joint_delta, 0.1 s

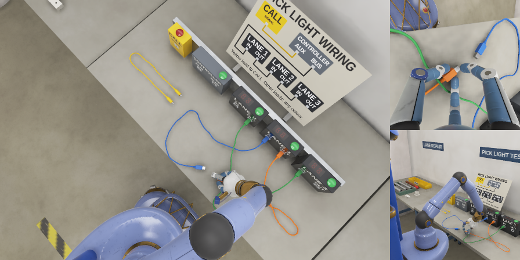R joints 3 47 -10 107 -138 -53 85, 455 29 21, -17 47 -87, 67 70 24, 24, tips 0 -20 147, 18 10 146, -17 10 147. Torso joints 593. Base. Camera 390 88 1143, 11 13 -98, 72 -69 -1

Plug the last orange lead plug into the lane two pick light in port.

R500503501499502502498497t500503500i498499500m502499500 B500500500
